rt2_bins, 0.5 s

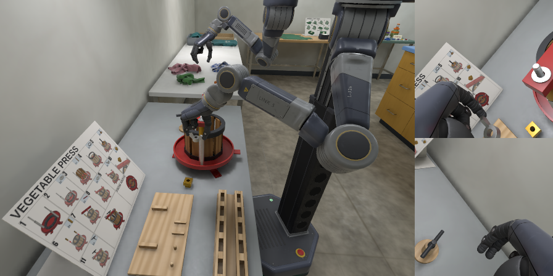R 340 -460 363, 0 0 -100, 99 12 0, 46, tips 15 16 124, 24 77 125, 7 77 125, -10 40 66, -22 39 60. L 462 113 276, 0 0 -100, -83 55 0, 27, tips 15 -18 124, 15 -75 125, 6 -45 63, -10 -43 56, -22 -42 51. Base. Camera 548 718 666, -17 -82 -55, -98 19 1

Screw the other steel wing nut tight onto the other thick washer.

0 128 128 128 128 128 128 133 128 128 128 128 128 128 128 128 128 128 128 128 128 128 128 108 72 169 127 128 85 225 128 128 128 128 128 128 128 128 128 128 128 128 128 128 128 128 128 128
